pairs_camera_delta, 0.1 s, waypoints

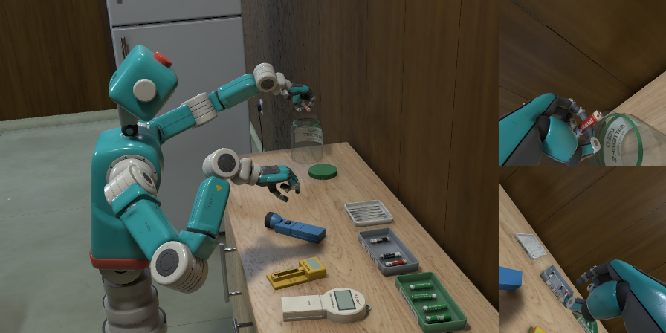R 83 55 1170, 52 74 43, 82 -57 -1, 10, tips 10 17 82, 10 45 82, 4 29 49, -6 26 43, -14 25 39. L 165 -166 1656, 37 79 49, -83 51 -21, 3, tips 11 -18 72, 13 -34 73, 4 -29 44, -6 -27 39, -14 -27 36. Camera 660, -7 -92 -39

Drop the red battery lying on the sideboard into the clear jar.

R: position x=+0 y=+1 z=+0 rotation rx=+0.1 ry=+0.0 rz=+0.0 grip=-1 thumb thumb_x=+0 thumb_y=+0 thumb_z=+0 index index_x=+0 index_y=+0 index_z=+0 middle middle_x=+0 middle_y=+0 middle_z=+0 ring ring_x=+0 ring_y=+0 ring_z=+0 little little_x=+1 little_y=+0 little_z=-1 | L: position x=+3 y=+12 z=+14 grip=-3 thumb thumb_x=+1 thumb_y=-4 thumb_z=-1 index index_x=+0 index_y=+6 index_z=-3 middle middle_x=+0 middle_y=+0 middle_z=+2 ring ring_x=+0 ring_y=+1 ring_z=+0 little little_x=+0 little_y=+0 little_z=-1
